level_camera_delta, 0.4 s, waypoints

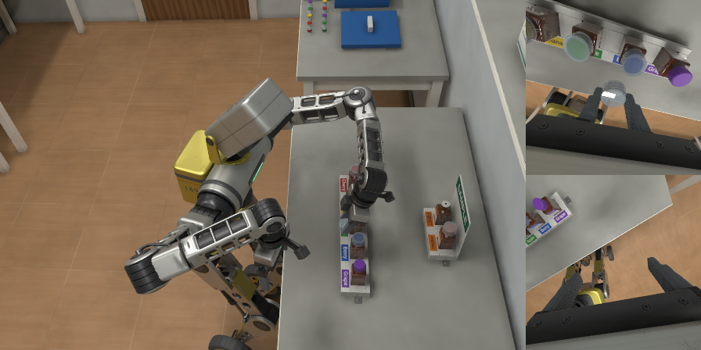R -58 1144 674, 0 100 0, -38 0 -93, 110. L 144 1311 905, -31 95 2, -3 0 -100, 38. Base. Camera 1469, -6 76 64, 100 8 0

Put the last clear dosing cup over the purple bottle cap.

R500500500500500500500 L536493408499500499498
